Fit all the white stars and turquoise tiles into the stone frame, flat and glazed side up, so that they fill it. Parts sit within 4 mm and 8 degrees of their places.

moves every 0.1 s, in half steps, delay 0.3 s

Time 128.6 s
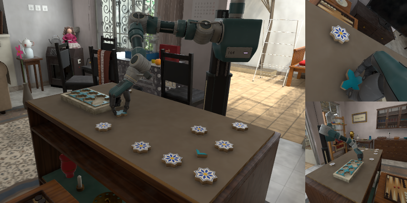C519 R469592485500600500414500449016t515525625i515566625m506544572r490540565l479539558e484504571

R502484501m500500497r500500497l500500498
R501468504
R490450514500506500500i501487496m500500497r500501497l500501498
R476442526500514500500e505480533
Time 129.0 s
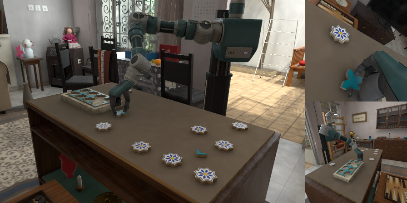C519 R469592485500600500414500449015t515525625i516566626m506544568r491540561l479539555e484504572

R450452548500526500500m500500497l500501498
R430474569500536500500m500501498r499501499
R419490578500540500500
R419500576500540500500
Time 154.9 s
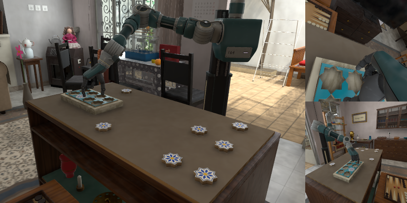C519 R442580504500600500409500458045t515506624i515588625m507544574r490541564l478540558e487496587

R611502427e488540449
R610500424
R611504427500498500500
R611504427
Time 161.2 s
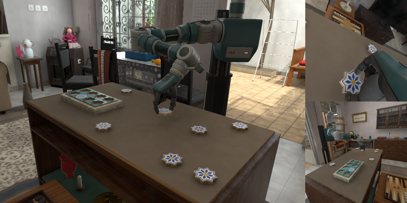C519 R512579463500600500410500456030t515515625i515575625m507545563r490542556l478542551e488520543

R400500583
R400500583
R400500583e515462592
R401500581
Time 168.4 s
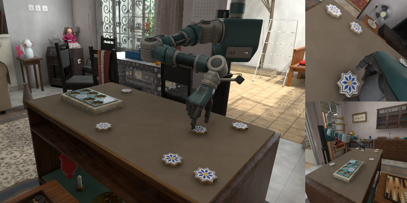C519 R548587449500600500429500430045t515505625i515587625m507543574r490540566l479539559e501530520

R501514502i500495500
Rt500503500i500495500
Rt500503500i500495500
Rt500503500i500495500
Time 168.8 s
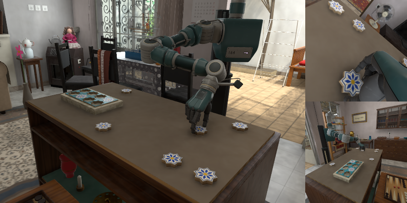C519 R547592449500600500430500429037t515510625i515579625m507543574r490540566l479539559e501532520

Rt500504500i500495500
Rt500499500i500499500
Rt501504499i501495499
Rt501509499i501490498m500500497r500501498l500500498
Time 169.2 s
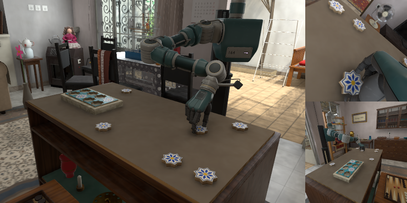C519 R548592450500600500430500429032t515512625i515575626m507543574r490540566l479539559e501532520

Rt501513499i502488498r500500497l501500497
Ri501489498m500500497
R501498502t500514499i501487498m500500497r500500497l501501497
R501482502m500500497r500500497
R499462504m500500497l500500498
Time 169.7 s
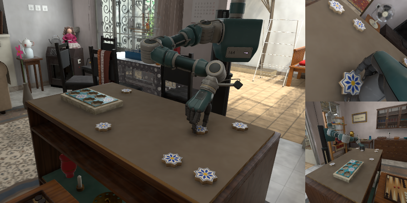C519 R548592450500600500430500429031t515513624i515573625m507543571r490540564l479539558e501532520

R481446515t501513498m500500497r500500497l500500498
R457442531500504500500
R426458551500506500500m500500497r500501497l500501498
R403480567500508500500
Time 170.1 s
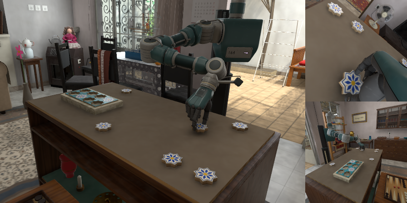C519 R547587450500600500430500429030t515513625i515573625m507543567r490540560l479540554e499529522

R392494575500510500500
R394498575500510500500m500501498r499501499l500501499
R395500573500510500500
R393500573502510501500
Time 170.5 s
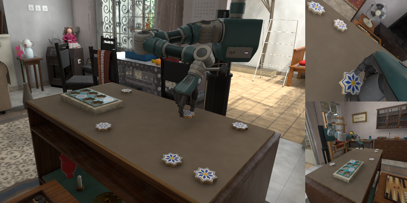C519 R530579461500600500426500432030t515513624i515573625m507543564r490541557l479540552e489521541

R393500573502510501500m500501500r500502499l500501499
R392500575500510500500
R392500575499510502500e505456604
R392500575499512502500
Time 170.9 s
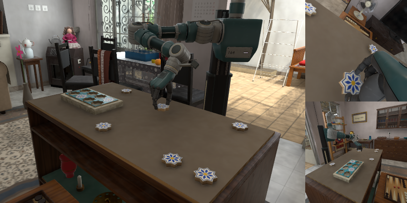C519 R510579475500600500422500437031t515513624i515573625m507544563r490541557l478541551e484514559

R393500573500510500500
R394502575500510500500
R393500573500510500500
R393500573500510500500e522474559
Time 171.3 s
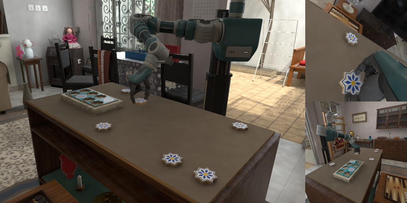C519 R486579490500600500418500443031t515514624i515573625m507545563r490543556l478542551e485504581

R393500573499510502500e521478548
R397502572499510502500e518484539
R408504563500510500500
R424510553500508500500
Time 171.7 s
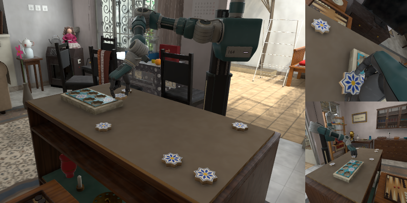C519 R463579506501600500414501449031t515514624i515573625m507545563r490543556l478542551e489497595

R448516535
R471518521499502502500
R489512507499502502500
hold
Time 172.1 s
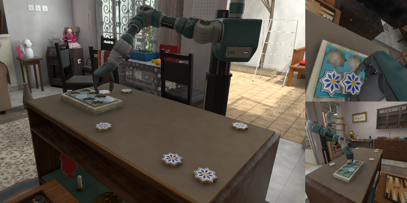C519 R443580520501600500411501455031t515514624i515573625m507545563r490543556l478542551e492494601

hold
hold
hold
hold
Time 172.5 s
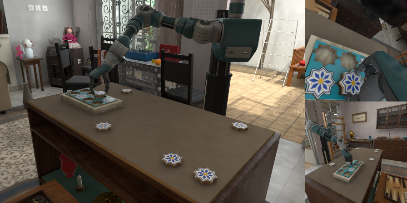C519 R439582522500600500410500456031t515514624i515573625m507545563r490543556l478542551e492494600

R505502497
hold
hold
hold
R502504501
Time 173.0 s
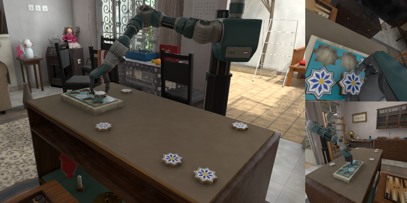C519 R439582522500600500410500456031t515514624i515573625m507545563r490543556l478542551e492494600

R502508501500502500500
R502512499
R502512499
hold
hold
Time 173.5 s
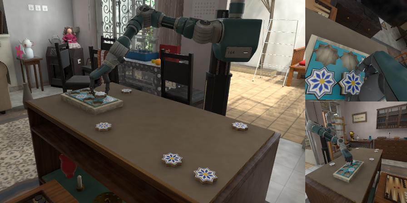C519 R439584522500600500410500457031t515514624i515573625m507545563r490543556l478542551e491495600

hold
hold
hold
R501502502
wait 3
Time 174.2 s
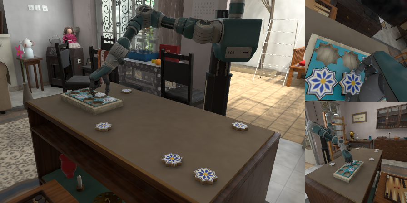C519 R439585522500600500410500457031t515513624i515573625m507545563r490543556l478542551e491495599

R502500499t500506500i501493499
Rt499500500i500500501
R504500499t500499500i500501500
R504500501t500499500i500502500
Rt500498500i500502499
Rt500497500i500502500
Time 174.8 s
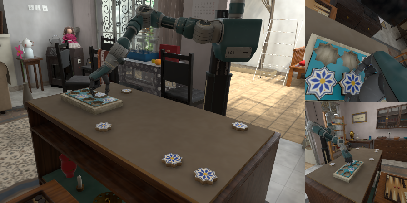C519 R439585522500600500410500457032t514512624i515574626m507545563r490543556l478542551e491495599

Ri500506500m500499504r500498503l500498503
Rt501501500m500499506r500497504l500499503
R502498499m500500506r500498506l501498506
R507486498t501496500i501507500m500500506l501500504
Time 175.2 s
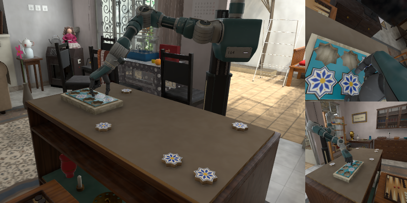C519 R439584522500600500410500457036t514510624i514577626m507545563r490543556l478542551e491495600

R518474495m500499505l500500503
R549478481500498500500t500496500i500505500m499499504r500500502l500500502e505500512
R581492467r500500502
R605498456500498500500m500500501r500500502
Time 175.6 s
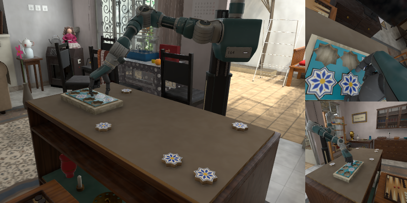C519 R440583522500600500410500457039t515510624i515583626m507544570r490540562l478540556e492494600

R619502452500496500500r500500502l500500501
R624504449r500500502e486518471
R625504449500496500500e482526461
R625502449l501499501e479528450
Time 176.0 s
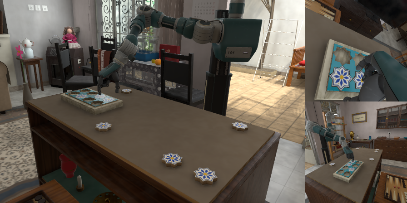C519 R458580515500600500410500456045t515506624i515588626m506543574r490540564l478540558e491495600

R624502449502496499500e477532437
R624502449
R625502451500496500500
R625502451500496500500
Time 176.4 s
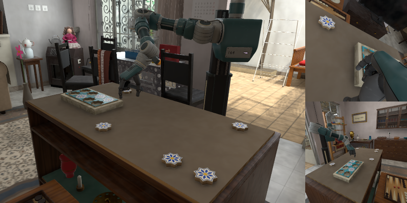C519 R484580504500600499411499454045t515506624i515588626m506543574r490540566l478539559e487501589

R623502451
R624504449501498498500
R625502449500496500500
R625502451500496500500e534548364
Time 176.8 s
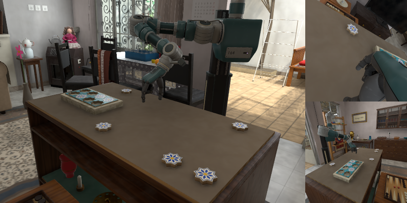C519 R510580493500600500413500451045t515506624i515588626m506543574r490540566l479539560e484511566

R625502451500496500500e548542364
R623500451500496500500e563544371
R624502453e575530374
R624502453501496498500e586498377
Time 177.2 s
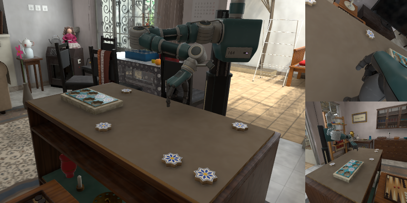C519 R536580482500600500414500450045t515506624i515588626m506543574r490540566l479539560e491523536

R625500451e593464382
R622502453500496500500e603444391
R620504454e609440405
R606514460500498500500e603442426
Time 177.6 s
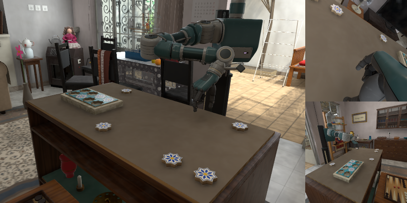C519 R562580471500600500415500447045t515506624i515588626m506543574r490540566l479539560e509524509

R584524469e589448447
R551530482498498499500
R526528491
R508522500e510492495
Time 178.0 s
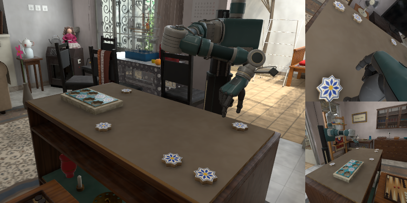C519 R585582461499600501416500446045t515506624i515588626m506543574r490540566l479539560e531513492

Re503484497
R504500501
hold
R502502501t500502500i500499500
